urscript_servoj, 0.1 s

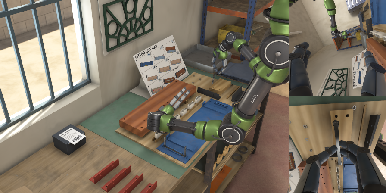R joints 26 12 99 20 -76 153, 552 -408 144, -1 4 -100, -100 -4 1, 3, tips 0 -9 145, 12 11 147, -12 11 147. L joints 12 9 75 68 -87 -123, 518 78 200, -9 -97 24, 43 -25 -86, 126, tips 0 79 143, 12 -78 144, -12 -78 145. Torso joints 704. Base. Camera -137 1187 1033, 53 -66 -54, -79 -62 -2
servoj([0.4575, 0.2054, 1.7272, 0.3466, -1.3302, 2.6772]) # right
rq_move(248) # right
set_thumb([0.000, -0.009, 0.145]) # right
set_index([0.012, 0.011, 0.147]) # right
set_middle([-0.012, 0.011, 0.147]) # right
servoj([0.2112, 0.1613, 1.3149, 1.1911, -1.5193, -2.1520]) # left
rq_move(0) # left
set_thumb([0.000, 0.079, 0.143]) # left
set_index([0.012, -0.078, 0.144]) # left
set_middle([-0.012, -0.078, 0.145]) # left
set_torso([0.704])
set_base([0.000, 0.000, 0.0000])

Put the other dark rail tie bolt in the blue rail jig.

servoj([0.4120, 0.2488, 1.7587, 0.5195, -1.5290, 2.6696]) # right
rq_move(255) # right
set_thumb([0.000, 0.006, 0.138]) # right
set_index([0.012, -0.003, 0.141]) # right
set_middle([-0.012, -0.003, 0.141]) # right
set_thumb([0.000, 0.080, 0.143]) # left
set_index([0.012, -0.079, 0.144]) # left
set_middle([-0.012, -0.079, 0.144]) # left
set_base([0.000, 0.000, 0.0003])
